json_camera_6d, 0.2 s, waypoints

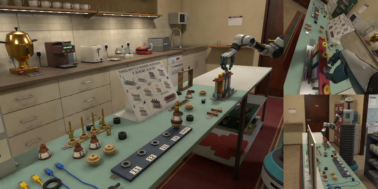R 612 -188 1494, -1 96 28, -93 10 -36, 29, tips 15 25 125, 24 69 125, 6 69 125, -10 41 63, -21 39 59. Base. Camera 459, -3 -96 -29
{"arm": {"position": [0.612, -0.188, 1.494], "rotation": [0.372, 0.260, -0.891, -0.928, 0.097, -0.359], "gripper": 0.029, "thumb": [0.015, 0.025, 0.125], "index": [0.024, 0.069, 0.125], "middle": [0.006, 0.069, 0.125], "ring": [-0.010, 0.041, 0.063], "little": [-0.021, 0.039, 0.059]}, "base": [0.000, 0.000, 0.000]}

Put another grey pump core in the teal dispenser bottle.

{"arm": {"position": [0.605, -0.217, 1.491], "rotation": [0.372, 0.257, -0.892, -0.928, 0.101, -0.358], "gripper": 0.029, "thumb": [0.015, 0.025, 0.125], "index": [0.024, 0.068, 0.125], "middle": [0.006, 0.068, 0.125], "ring": [-0.010, 0.041, 0.064], "little": [-0.021, 0.039, 0.059]}, "base": [-0.001, 0.000, 0.000]}
